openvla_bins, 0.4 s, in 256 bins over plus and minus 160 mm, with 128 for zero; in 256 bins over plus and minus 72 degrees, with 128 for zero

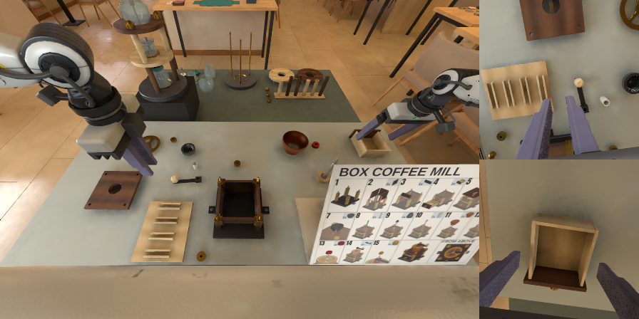R 522 -89 648, 1 37 93, -100 -1 1, 115. L -231 17 430, 0 58 81, 1 -81 58, 22. Base. Head 0 54. Camera 538, 0 -58 -81

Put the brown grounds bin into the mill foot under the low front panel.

128 142 147 128 128 128 229 128 128 128 128 128 128 44 128 128 128 128 128
